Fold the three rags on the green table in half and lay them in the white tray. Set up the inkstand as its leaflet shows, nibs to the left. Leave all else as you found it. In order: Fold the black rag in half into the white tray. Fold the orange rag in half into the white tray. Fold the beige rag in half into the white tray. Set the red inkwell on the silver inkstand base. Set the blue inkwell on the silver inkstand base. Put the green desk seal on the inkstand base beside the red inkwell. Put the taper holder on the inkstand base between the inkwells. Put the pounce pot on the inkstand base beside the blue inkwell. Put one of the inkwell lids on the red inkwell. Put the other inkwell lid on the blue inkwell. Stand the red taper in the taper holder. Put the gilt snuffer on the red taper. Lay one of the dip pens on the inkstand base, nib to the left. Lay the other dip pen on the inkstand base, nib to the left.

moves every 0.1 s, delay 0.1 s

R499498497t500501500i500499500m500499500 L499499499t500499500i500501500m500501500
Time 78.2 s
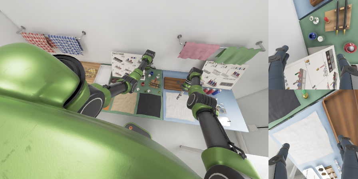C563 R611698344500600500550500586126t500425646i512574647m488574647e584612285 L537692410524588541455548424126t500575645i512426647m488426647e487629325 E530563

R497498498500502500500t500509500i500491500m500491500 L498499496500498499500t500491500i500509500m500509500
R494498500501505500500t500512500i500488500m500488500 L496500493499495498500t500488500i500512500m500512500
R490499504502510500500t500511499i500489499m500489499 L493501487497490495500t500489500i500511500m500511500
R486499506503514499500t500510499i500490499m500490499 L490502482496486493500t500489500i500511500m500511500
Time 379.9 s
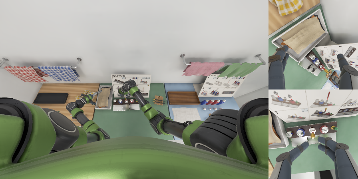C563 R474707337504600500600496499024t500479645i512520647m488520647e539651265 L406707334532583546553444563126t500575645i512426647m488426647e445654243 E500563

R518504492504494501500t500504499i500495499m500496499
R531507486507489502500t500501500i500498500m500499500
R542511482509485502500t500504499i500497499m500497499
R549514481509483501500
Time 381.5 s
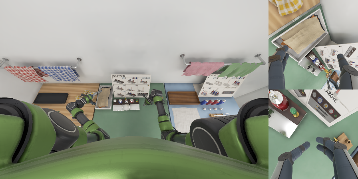C563 R534729328499597523570484569015t500483645i512516647m488516646e553654242 L406707334532583546553444563126t500575645i512426647m488426647e444654244 E500563

R547513506498479494500
R545512508497479494500
R545512508497480493500
R545512508497480493500
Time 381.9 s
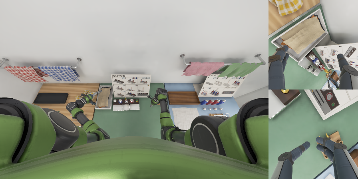C563 R550734330500598521550482585016t500483645i512516647m488516646e553654248 L406707334532583546553444563126t500575645i512426647m488426647e444654244 E500563

R544512507497480493500
R539513506496482495500
R533514504496485496500
R524513503496489498500
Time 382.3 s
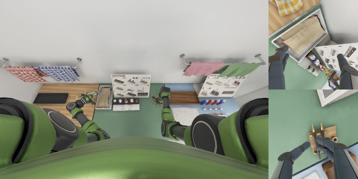C563 R564738332502598517528483594016t500483645i512516647m488516646e555653257 L406707334532583546553444563126t500575645i512426647m488426647e444654243 E500563

R517510502497492498500
R510506501
R504502500499498499500
R501500499
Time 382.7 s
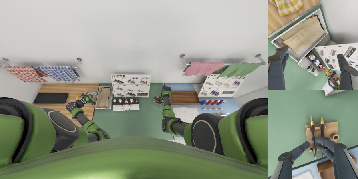C563 R570742333502599514519486597016t500483645i512516647m488516646e556652263 L406707334532583546553444563126t500575645i512426647m488426647e444654243 E500563

hold
hold
R500501500
R500504500
R500507501
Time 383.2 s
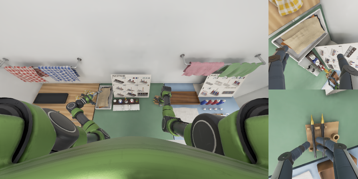C563 R570742333502599514519486597016t500483645i512516647m488516646e556652263 L406707334532583546553444563126t500575645i512426647m488426647e444654243 E500563

R500509501
R500509501
R500510500
R501508500
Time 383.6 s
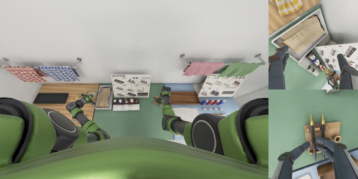C563 R570745333502599514519486597016t500483645i512516647m488516646e557652265 L406707334532583546553444563126t500575645i512426647m488426647e444654243 E500563

R501506500
R501503500
hold
hold
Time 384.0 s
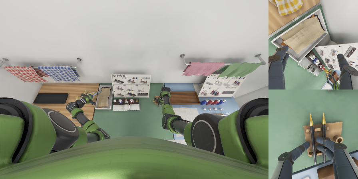C563 R570747334502599514519486597016t500483645i512516647m488516646e557651267 L406707334532583546553444563126t500575645i512426647m488426647e444654243 E500563

hold
Rt500504500i500495500m500495500
hold
Rt500504500i500495500m500495500
Rt500504500i500494500m500495500
Rt500502500i500494500m500495500
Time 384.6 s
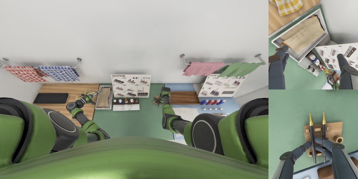C563 R570747334502599514519486597008t500486645i512512647m488512647e557651267 L406707334532583546553444563126t500575645i512426647m488426647e444654243 E500563

Ri500498499m500499499
R500500499t500504498i500497498m500498498
Rt500505498
Rt500506498i500496498m500496499
